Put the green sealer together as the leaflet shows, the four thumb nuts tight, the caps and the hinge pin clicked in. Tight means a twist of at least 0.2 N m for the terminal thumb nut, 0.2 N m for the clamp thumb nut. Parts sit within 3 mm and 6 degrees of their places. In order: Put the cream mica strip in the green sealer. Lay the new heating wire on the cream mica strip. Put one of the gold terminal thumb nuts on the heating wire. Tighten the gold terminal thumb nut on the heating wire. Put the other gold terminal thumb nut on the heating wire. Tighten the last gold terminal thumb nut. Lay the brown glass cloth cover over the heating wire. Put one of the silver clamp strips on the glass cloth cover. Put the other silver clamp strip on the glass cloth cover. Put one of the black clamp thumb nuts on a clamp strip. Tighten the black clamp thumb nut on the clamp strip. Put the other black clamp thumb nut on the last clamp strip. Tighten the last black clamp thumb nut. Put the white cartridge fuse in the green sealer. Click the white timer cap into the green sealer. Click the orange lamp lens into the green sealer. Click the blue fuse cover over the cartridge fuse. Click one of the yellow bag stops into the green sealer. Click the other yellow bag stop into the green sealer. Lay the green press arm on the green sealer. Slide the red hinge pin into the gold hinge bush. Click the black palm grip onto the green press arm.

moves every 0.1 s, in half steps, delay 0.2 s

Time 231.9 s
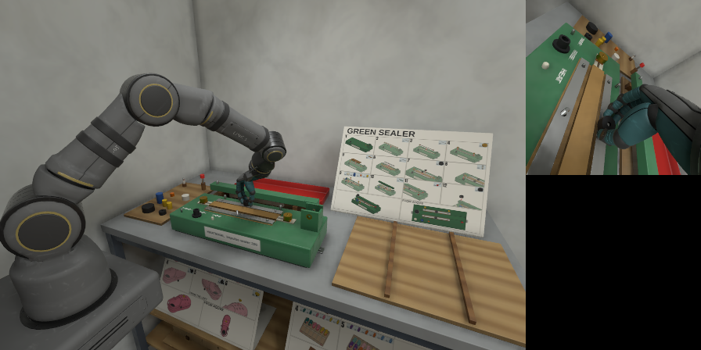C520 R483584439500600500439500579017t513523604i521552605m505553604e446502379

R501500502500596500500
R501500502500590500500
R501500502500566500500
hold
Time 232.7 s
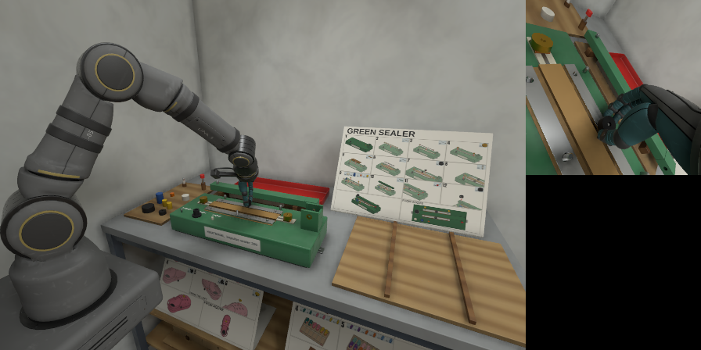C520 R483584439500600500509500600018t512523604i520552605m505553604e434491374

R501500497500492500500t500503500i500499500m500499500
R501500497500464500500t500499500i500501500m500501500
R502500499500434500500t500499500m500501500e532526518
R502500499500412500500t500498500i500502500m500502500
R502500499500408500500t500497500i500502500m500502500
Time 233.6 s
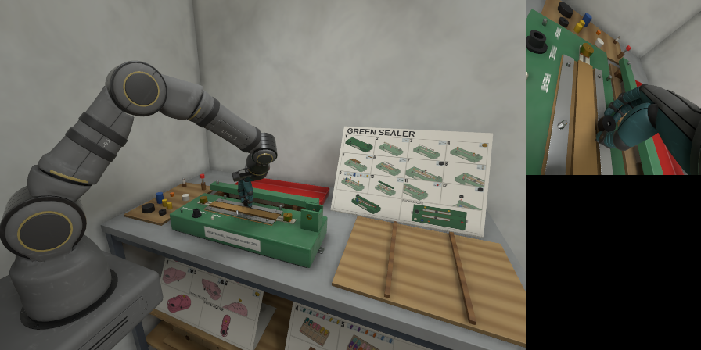C520 R483584439500600500455500589025t512519605i521556605m505557605e441498377

Ri500502500m500501500
Ri500502500m501502500
R499498503
R497498507501500502500i499501500
R486498508504500502500
R471498506
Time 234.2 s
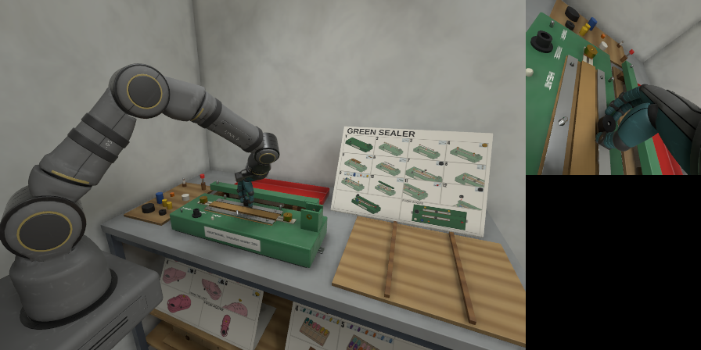C520 R483584439500600500452500588029t512518605i521559605m505560605e442499378

R461498510
R459498525t501502499
R475500539t501504499
R496500547t500505499
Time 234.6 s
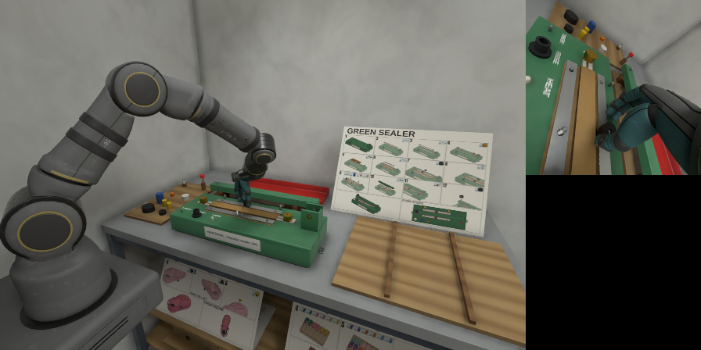C520 R480584440499600502452498588032t512515605i520560605m506560605e441498377

R521502539t499504500
R539500525t497504500
R549502503t496502500
R546502479t496499500
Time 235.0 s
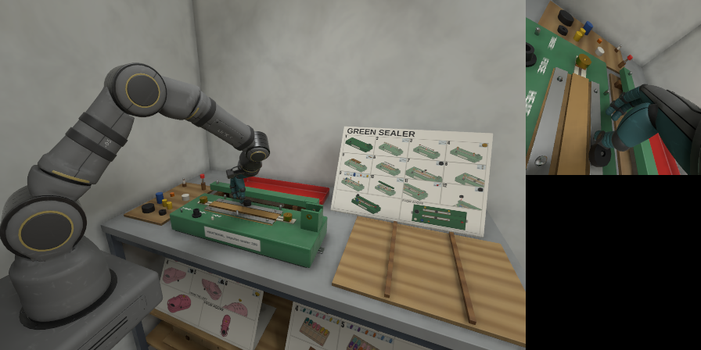C520 R477583446499600501452498588028t516519604i520560605m506560605e441499380

R527502460
R504500453t499495501
R479500459t500494501
R461500475t502495501
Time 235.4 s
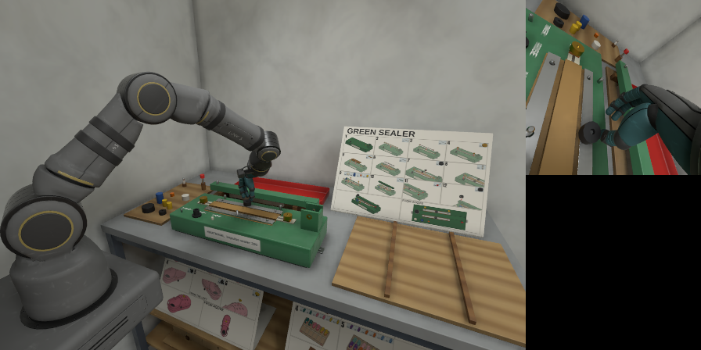C520 R484584445499600501452498588024t511523604i520560605m506560605e444502381

R453500496t505497501
R456498520t507500500
R472500538t507504500
R494498548t504506499
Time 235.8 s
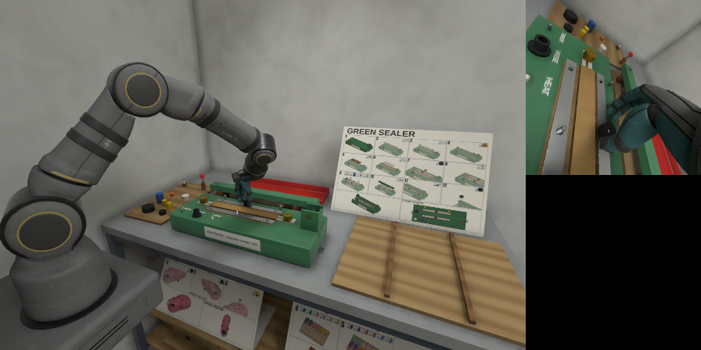C520 R480584440500600502452498588034t508514605i520560605m506560605e441498377

R519500542t501507499
R540500527t498505499
R547500504t495504500
R544502480t493500500
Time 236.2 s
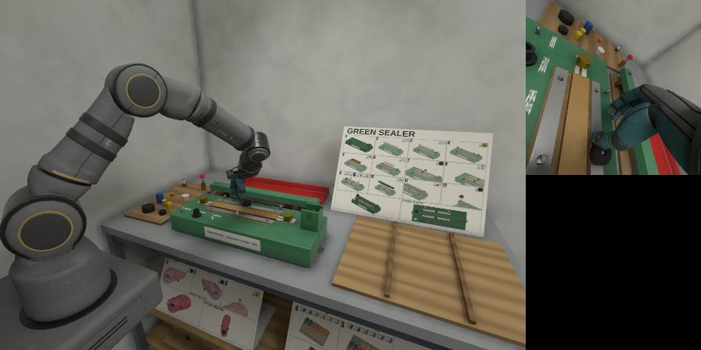C520 R477584446499600501452498588030t519517604i520560605m506560605e441499380

R528502462t493497501
R508502451t495493501
R483502457t498490502
R462502469t501490502
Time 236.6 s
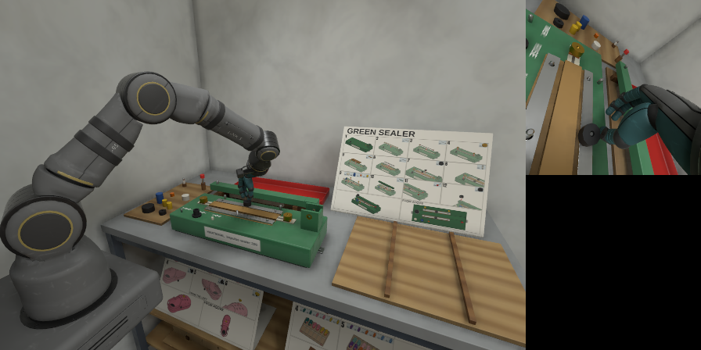C520 R484584446499600502452498588021t512527603i520560605m506560605e444502380

R452500494t506493501
R456500520t508498501
R472500538t508502500
R494500548t506506500
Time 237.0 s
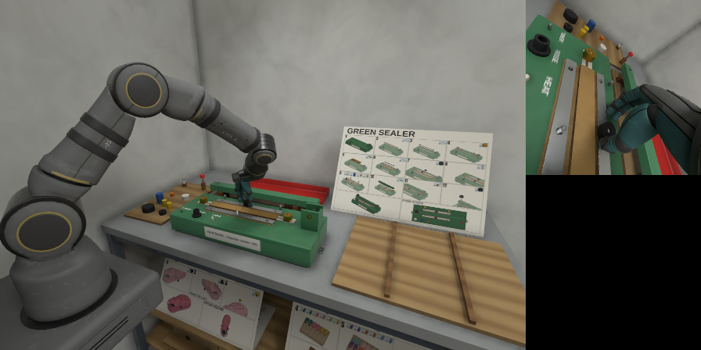C520 R480584440500600502452498588034t507513605i520560605m506560605e442498377

R517500543t502509499
R538500528t498510499
R549500503t495507499
R546502479t493502500
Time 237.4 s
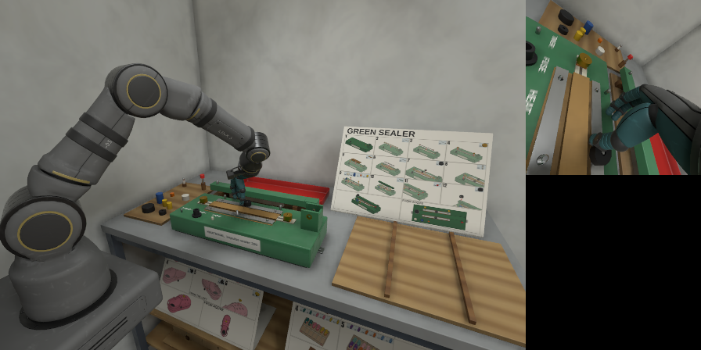C520 R477584446499600501452498588034t520514605i520560605m506560605e441499380

R530502461t492498501
R508502451t493493501
R482502455t497489502
R461502470t501488502
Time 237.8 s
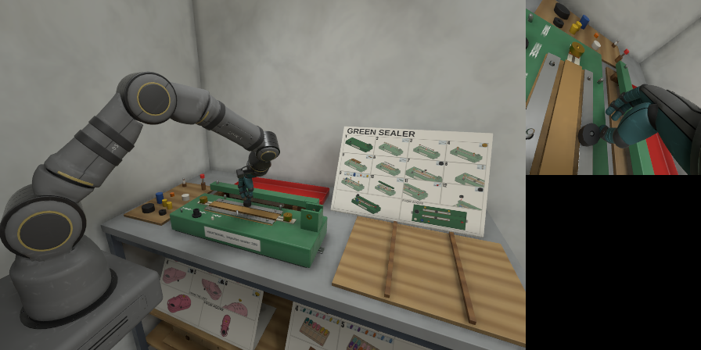C520 R484584446499600502452498588019t513528602i520560605m506560605e444502380

R452500494t505491502
R456500520t508497501
R472500538t508502500
R494500548t506506500
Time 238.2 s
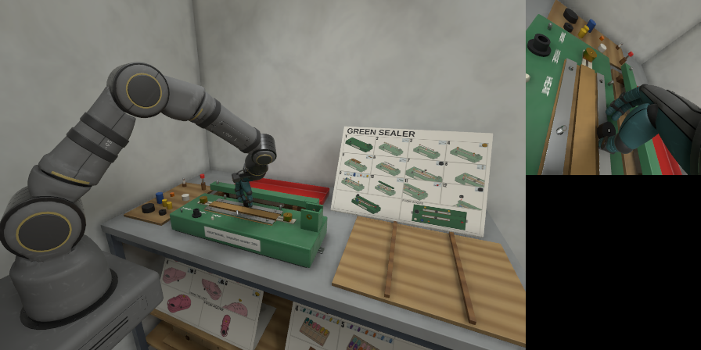C520 R480584440500600502452498588034t507513605i520560605m506560605e442498377

R519500542t502509499
R538500528t498510499
R548500506t494508499
R547500481t493503500e514514503
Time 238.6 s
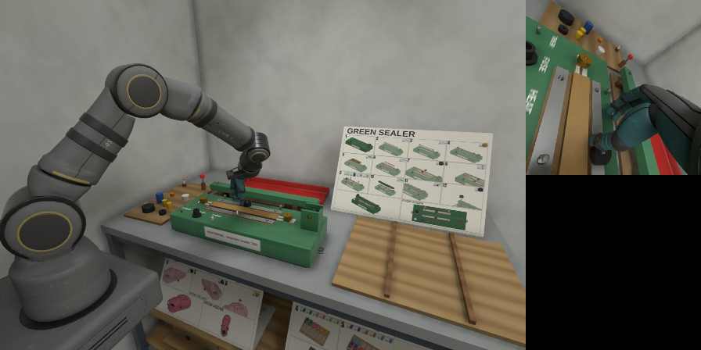C520 R477584446499600501452498588034t520513605i520560605m506560605e442499379

R531502458499500498500t492498501
R509502445t494494501
R497502448496500498500t497490502
R493502465t501489502
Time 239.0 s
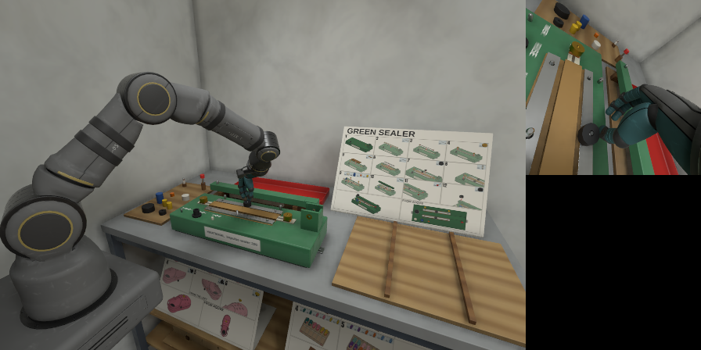C520 R484584446499600501452498588020t513528603i520560605m506560605e444502381

R492500484t504492501
Rt503497500
Rt503501500
hold
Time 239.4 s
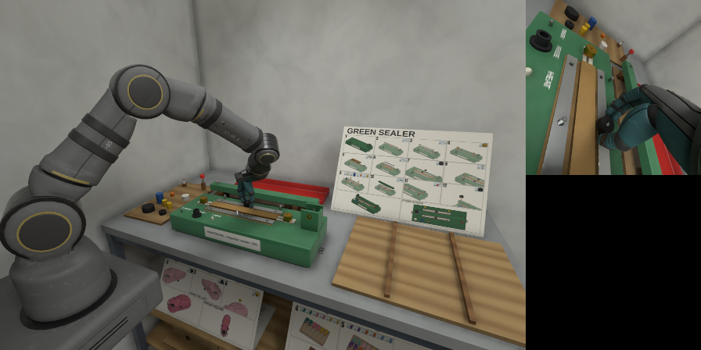C520 R483584439500600500452500588030t510517605i520560605m506560605e443499378

hold
R500498504501500502500
R495498508504500502500
R479498508
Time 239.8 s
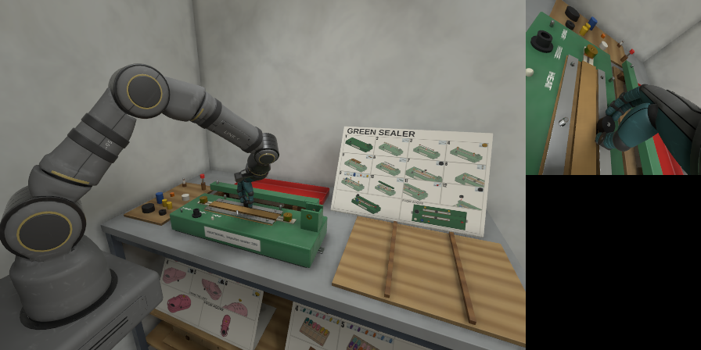C520 R483584439500600500452500588030t513518605i520560605m506560605e442499378

R464500506
R458500516
R465500531t500503499
R488500545
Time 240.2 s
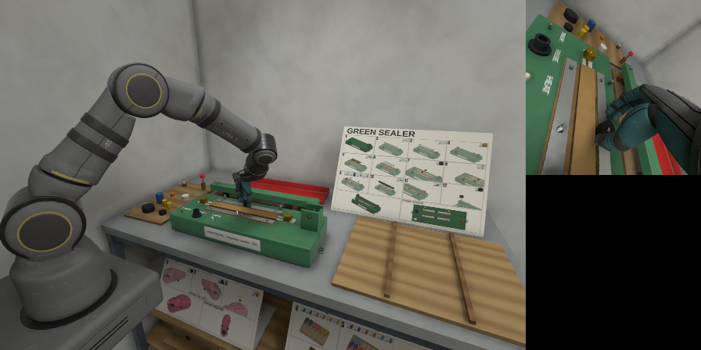C520 R481584440499600501452499588031t513516605i520560605m506560605e442498377

R509500546t499504499
R532500534
R546500514
R545500489t498499500
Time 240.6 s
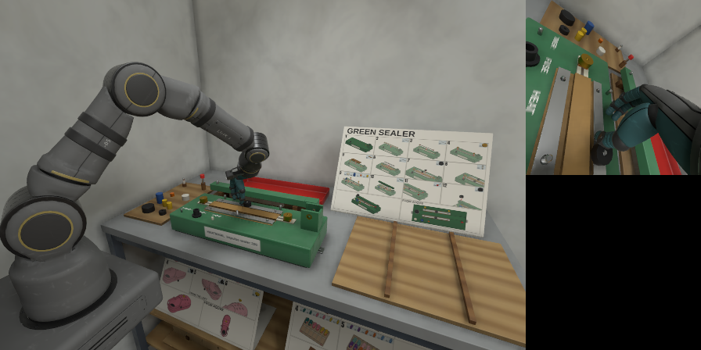C520 R477584445499600501452499588028t515519604i520560605m506560605e441499380

R537500468t498497501
R515500456t499496501
R496500451t500494501
R489500460497500499500t502493501
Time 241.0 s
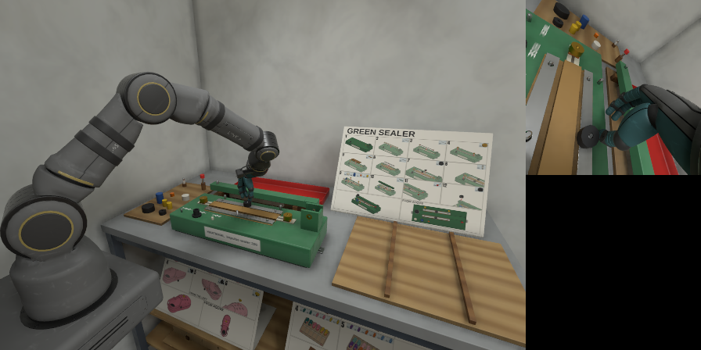C520 R483584446499600501452498588024t512524603i520560605m506560605e444502381

R492500472t504495501
Rt505498501
R502500496497500499500t502501500
hold
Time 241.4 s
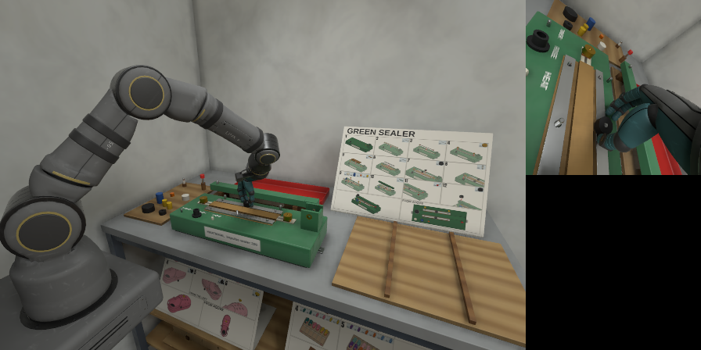C520 R483584439500600501452499588030t511517604i520560605m506560605e443499378

hold
Rt499501500
hold
R498500501
